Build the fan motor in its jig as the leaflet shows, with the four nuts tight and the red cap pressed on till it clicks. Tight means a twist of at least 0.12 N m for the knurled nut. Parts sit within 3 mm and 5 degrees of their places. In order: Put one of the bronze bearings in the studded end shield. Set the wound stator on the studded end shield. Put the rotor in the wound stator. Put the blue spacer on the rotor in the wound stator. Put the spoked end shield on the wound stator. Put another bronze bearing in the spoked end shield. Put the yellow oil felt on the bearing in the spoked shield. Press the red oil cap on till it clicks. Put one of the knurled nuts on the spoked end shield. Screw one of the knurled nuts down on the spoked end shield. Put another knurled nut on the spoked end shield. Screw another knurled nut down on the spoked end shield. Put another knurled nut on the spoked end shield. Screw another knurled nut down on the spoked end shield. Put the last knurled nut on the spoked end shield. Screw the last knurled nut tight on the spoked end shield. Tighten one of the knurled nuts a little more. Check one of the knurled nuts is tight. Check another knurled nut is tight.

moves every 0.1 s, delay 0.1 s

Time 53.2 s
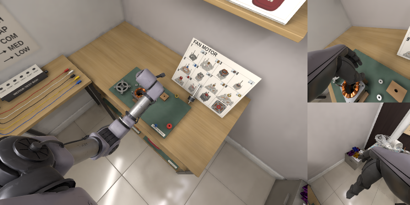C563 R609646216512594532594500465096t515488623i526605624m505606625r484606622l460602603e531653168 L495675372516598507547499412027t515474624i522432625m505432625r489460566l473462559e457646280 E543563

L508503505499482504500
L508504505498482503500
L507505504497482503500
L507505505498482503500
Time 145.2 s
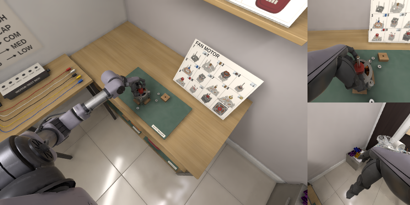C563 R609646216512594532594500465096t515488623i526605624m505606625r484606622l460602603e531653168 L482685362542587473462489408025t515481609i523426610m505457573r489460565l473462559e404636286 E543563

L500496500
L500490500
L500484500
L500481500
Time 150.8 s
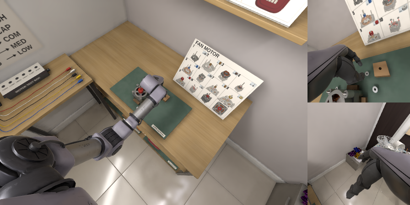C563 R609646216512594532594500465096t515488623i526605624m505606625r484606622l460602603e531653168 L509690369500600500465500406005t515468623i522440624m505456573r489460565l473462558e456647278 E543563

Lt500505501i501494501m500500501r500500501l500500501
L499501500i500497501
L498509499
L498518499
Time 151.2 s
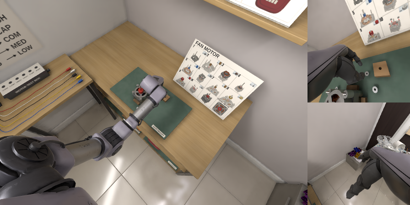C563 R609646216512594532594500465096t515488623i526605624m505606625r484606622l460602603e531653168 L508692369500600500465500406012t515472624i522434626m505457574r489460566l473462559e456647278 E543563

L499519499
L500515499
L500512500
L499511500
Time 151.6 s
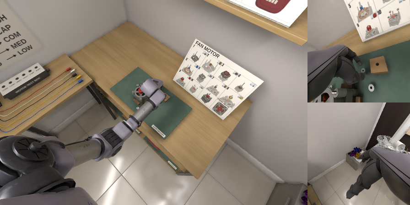C563 R609646216512594532594500465096t515488623i526605624m505606625r484606622l460602603e531653168 L508699368500600500465500406012t515473624i522434626m505457574r489460566l473462559e456647277 E543563

L500506500
hold
hold
hold
Lt500497501i500505500
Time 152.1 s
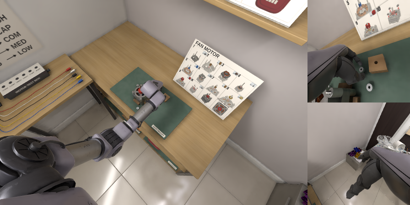C563 R609646216512594532594500465096t515488623i526605624m505606625r484606622l460602603e531653168 L508701368500600500465500406012t515473624i522434626m505457574r489460566l473462559e456647277 E543563

Lt500496500i500506499
Lt500495500i500506500
Lt500494500i500506500
hold
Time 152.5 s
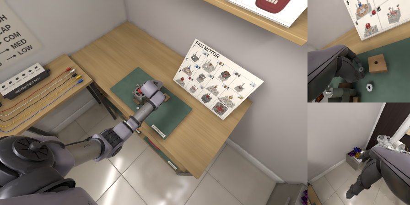C563 R609646216512594532594500465096t515488623i526605624m505606625r484606622l460602603e531653168 L508701368500600500465500406005t515468625i522440626m505457574r489460566l473462559e456647277 E543563

Lt500498499i500503499
Lt501495498i500506497m500500498r500500498l500500498
Lt501494498m500500497r500500497
L500497500t501492498i499507498m500500497l500500497
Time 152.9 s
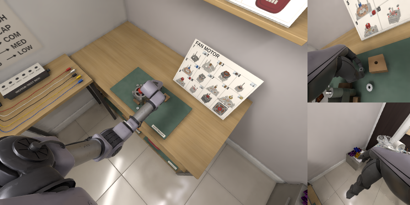C563 R609646216512594532594500465096t515488623i526605624m505606625r484606622l460602603e531653168 L508701368500600500465500406004t515468624i521442625m505456573r489460565l473462558e456647277 E543563

L500492500m500500497r500500497
L500485500m500500497r500500497l500500498
L500478500m500500497l500499498
L500480500
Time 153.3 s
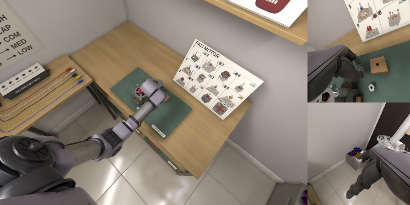C563 R609646216512594532594500465096t515488623i526605624m505606625r484606622l460602603e531653168 L508695368501600500465500406003t515467624i521442626m505456569r489460561l473462555e455648277 E543563

L500490500m500500498r500499498
hold
hold
L496479498500499500500
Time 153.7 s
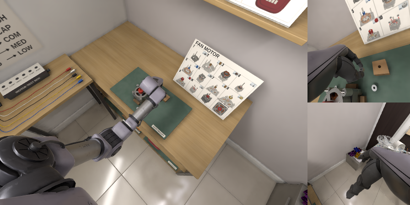C563 R609646216512594532594500465096t515488623i526605624m505606625r484606622l460602603e531653168 L508692368500600500465500406003t514467624i521442626m505456567r488459559l473461554e455648277 E543563

L491459495500497500500
L489453493500496501500
L488455491500496501500
L482463488499496500500
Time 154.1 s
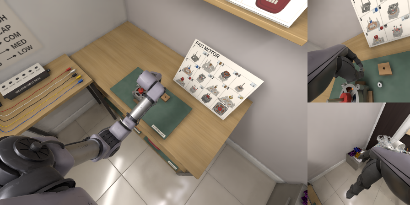C563 R609646216512594532594500465096t515488623i526605624m505606625r484606622l460602603e531653168 L505676366500600501469501405003t514467624i521442626m505456567r488459559l473461554e453648277 E543563

L474474484499495500500
L466486478499495501500
L462498474499496501500
L461510474499496500500
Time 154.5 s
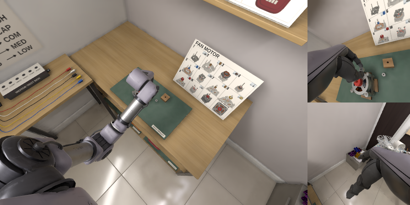C563 R609646216511594532594500465096t515488623i526605624m505606625r484606622l460602603e531653168 L490666356500600500476500403003t514467624i521442626m505456567r488459559l473461554e440650272 E543563

L465517477500496500500
L480512486
L494505495
hold
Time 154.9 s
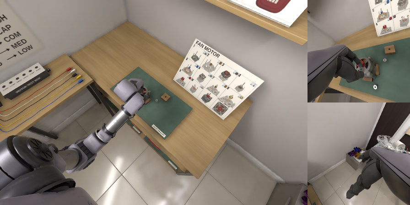C563 R609646215511594532594500465096t515488623i526605624m505606625r484606622l460602603e532653168 L481671350500600501480501402003t514467624i521442626m505456567r488459559l473461554e429651266 E543563

hold
L499508500
L499516500
L500518501
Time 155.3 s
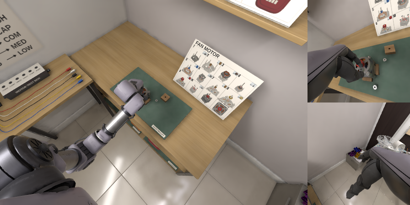C563 R609646216512594532594500465096t515488623i526605624m505606625r484606622l460602603e531653168 L481674350500600500480500402003t514467624i521442626m505456567r488459559l473461554e428651265 E543563

L500517501
L500513500
L500510499t502493499l500499499
L500506500
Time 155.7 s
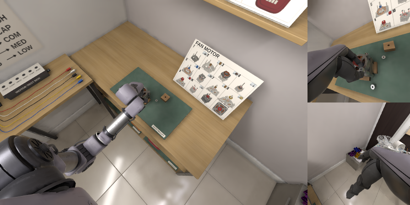C563 R609646216512594532594500465096t515488623i526605624m505606625r484606622l460602603e531653168 L481680350500600500480500402003t515467624i521442626m505456567r488459559l473461554e428652263 E543563

hold
L500500500
hold
Lt502495498i500505498
Lt501498500i500502500
Lt500501500i500499500
hold
Lt500501500i500499500
Lt500501500i500499500
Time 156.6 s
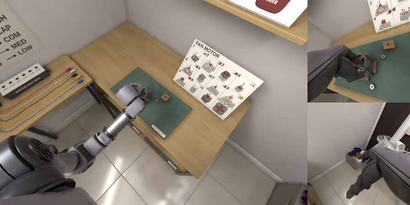C563 R609646216512594532594500465096t515488623i526605624m505606625r484606622l460602603e531653168 L481681350500600500480500402006t515469625i522440626m505456567r488459559l472461553e428652263 E543563

Lt500503500i500497500
Lt500504500i500496500m500500502r500501502l500501502
Lt500502500m500500505r500501505l500501504
Lt500500499m500500506r500501505l500501504
Li500500499r500500504l500501503
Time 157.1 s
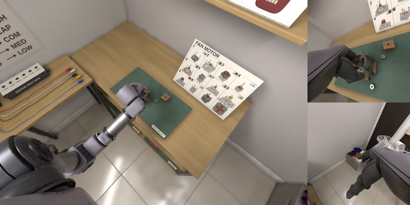C563 R609646216512594532594500465096t515488623i526605624m505606625r484606622l460602603e531653168 L481681350500600500480500402011t515472625i522436626m505457571r489460563l473462557e428652263 E543563

Lm500500503r500500503l500501502
Lt500499500
Ll500500501
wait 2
L502500499504503506500t500501500i500499500
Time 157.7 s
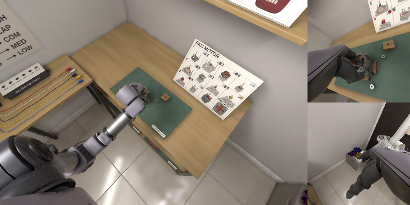C563 R609646216512594532594500465096t515488623i526605624m505606625r484606622l460602603e531653168 L481681350500600500480500402009t515471624i522436625m505457574r489460566l473462559e428652263 E543563

L503500498508505512500
L504500497509506514500
L503501498510506514500
L502501499510507514500
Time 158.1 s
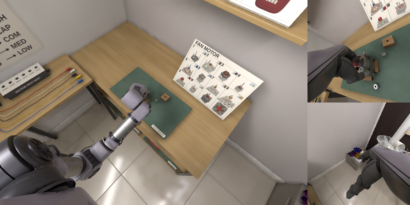C563 R609646216512594532594500465096t515488623i526605624m505606625r484606622l460602603e531653168 L481681350481597514471508405010t515472624i522436625m505457574r489460566l473462559e437653256 E543563

L502502498509506512500
L501502498506504507500
L500503499
L499503501
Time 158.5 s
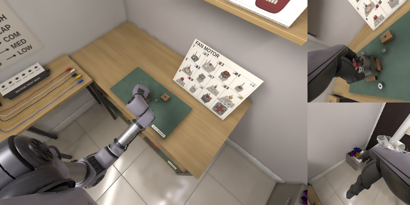C563 R609646216512594532594500465096t515488623i526605624m505606625r484606622l460602603e531653168 L482681350471593524463513408011t515472624i522436625m505457574r489460566l473462559e440654251 E543563

L500503501
hold
hold
hold
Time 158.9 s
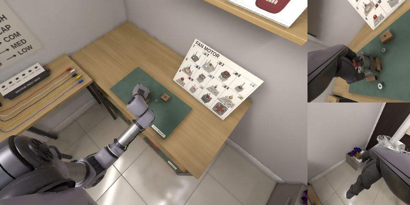C563 R609646216512594532594500465096t515488623i526605624m505606625r484606622l460602603e531653168 L482682350471593524463513408010t515472624i522436625m505457574r489460566l473462559e440654251 E543563

L500501500
Li500500501
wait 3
L500500499
L500498499t500498500i500502500
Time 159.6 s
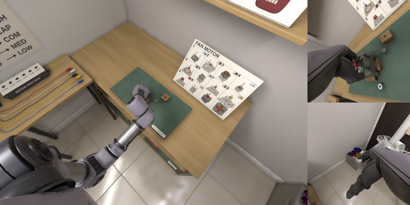C563 R609646216512594532594500465096t515488623i526605624m505606625r484606622l460602603e531653168 L482682350472593524463513408010t515472624i522436626m505457574r489460566l473462559e440654251 E543563

L500498500t500495500i500505500
L500499501500501500500
Lt500498500i500504499
L500499500500501500500t501493498i500508497m500500499r500500499l500500499
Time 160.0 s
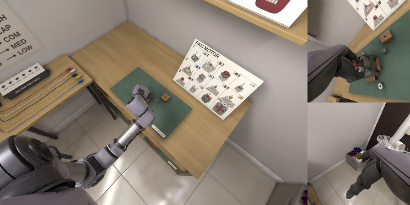C563 R609646216512594532594500465096t515488623i526605624m505606625r484606622l460602603e531653168 L482682350472593524463513408005t515469625i522441626m505457574r489460566l473462559e440654251 E543563

L500499500t500497500i500501500m500500501r500500501l500500501
Lt500498500i500501500
Lt500494498i499506498m500500499r500500499l500500499
Lt501489497i499511496m500500497r500500497l500500497
L500500500501504500500t501493498i500507498
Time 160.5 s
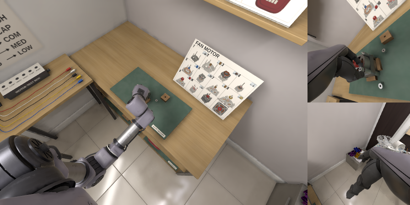C563 R609646216512594532594500465096t515488623i526605624m505606625r484606622l460602603e531653168 L482681350472593524462513408003t515467624i521442625m505457573r489460565l473462558e440654251 E543563

L499500500501523500500t501495498i500505498m500500497r500500497l500500498
L497500499500543500500t501495499m500500497r500500497l500500498
L496500500500550500500t501496499i500503499m500500497l500500498
L497499500500550500500t501493498i500506498m500500497r500499498l500499498
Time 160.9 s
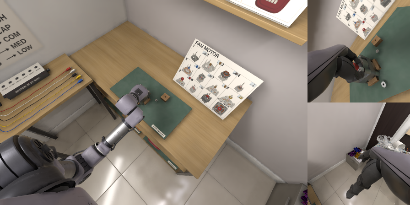C563 R609646216511594532594500465096t515488623i526605624m505606625r484606622l460602603e532653168 L482682350487592536421513439004t515468624i521441625m505457569r489460561l473462555e419651256 E543563

L498499500500547500500t501489497i499511496m500500497r500499498
L498500500499545499500m500500497r500499497l500499498
L498500501498543499500i499512496m500500497l500499498
L497500502499542500500t501489497i499511496r500499498l500499498
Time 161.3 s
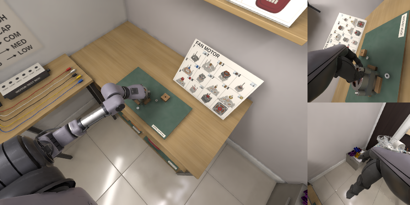C563 R609646216511594532594500465096t515488623i526605624m505606625r484606622l460602603e532653168 L482682350512593536401512502003t515467624i521442625m505456566r488459558l473461553e396636278 E543563

L497500503499543500500t501490497i499510496m500499498r500499498l500499498
L498500503498546500500t501492498i499509497
L498499503499549499500t501493498i499508497m500499498r500499499
L500499502499537499500i499509497r500499499
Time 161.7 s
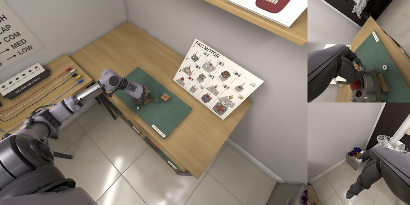C563 R609646216512594532594500465096t515488623i526605624m505606625r484606622l460602603e531653168 L482682350532593520425512565003t514466624i521441626m505455563r488458556l472460551e401629295 E543563

L501499501499516499500t501494499
Li499509497
Li499508497
Lt501494498i499506498m500500501r500500501
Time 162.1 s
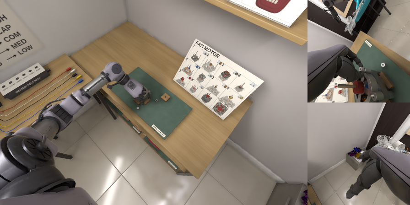C563 R609646216512594532594500465096t515488623i526605624m505606625r484606622l460602603e531653168 L482681350535592515434513574004t515467625i521442625m505455562r488457556l472460551e406630298 E543563

Lt501496499i500505499m500500502r500501502l500500501
Lt501498499i500503499m500500501r500501501
L500500500500501500500t500499500i500501500m500500499r500500499l500501500
Lt499500500i500500499l500500499
Lt500501500i500499500
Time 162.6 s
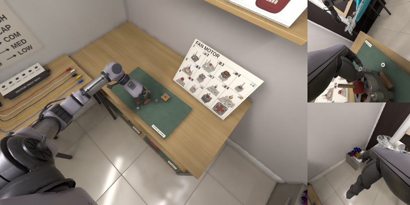C563 R609646216512594532594500465096t515488623i526605624m505606625r484606622l460602603e531653168 L482681350535592515435513575005t515468625i521441626m505455563r488457556l472461552e406630298 E543563

L500500500500491501500t500501500
L501501500500470501500t500501500i500499500
L500502498500455500500t500504500i500496500
L500501496500453499500
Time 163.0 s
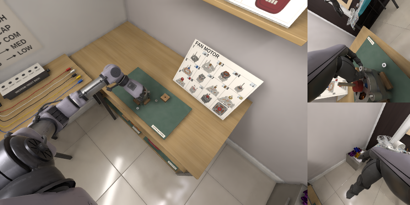C563 R609646216512594532594500465096t515488623i526605624m505606625r484606622l460602603e531653168 L482682350528593524416512553006t514468624i522439626m505455562r488457556l472460551e396629291 E543563

L502500496500455499500t501505500i500497499
L504499497501457499500i500500499
L504499499501457499500t501500500m500501504r500501504l500501503
L503499499501455499500i500500501m500501506r500502506l501502505
